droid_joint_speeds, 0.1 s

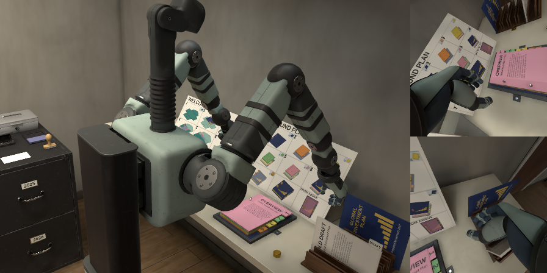R joints 141 -4 -6 111 -6 -1 70, 552 -195 188, 20 55 -81, 53 -76 -38, 18, tips 13 24 105, 18 55 106, 3 55 105, -11 55 102. L joints 139 2 -8 113 -29 -2 -33, 495 153 166, -11 -4 -99, -80 59 7, 35, tips 13 -16 104, 18 -63 105, 3 -64 105, -10 -64 102. Torso joints 737. Base. Camera -439 -806 843, 57 72 -39, 79 -61 3

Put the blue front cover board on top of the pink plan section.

[-0.12, 0.43, -0.41, -0.25, -0.64, 0.28, -1.42, 0.77, 0.000, 0.000, 0.000, 0.000, 0.000, 0.000, 0.000, 0.000, 0.000, 0.000, 0.000, 0.000, 0.00, 0.00, 0.00, 0.00, 0.00, 0.00, 0.00, 0.56, 0.000, 0.000, 0.000, 0.000, 0.000, 0.000, 0.000, 0.000, 0.000, 0.000, 0.000, 0.000, 0.000, 0.000, 0.000, 0.00]
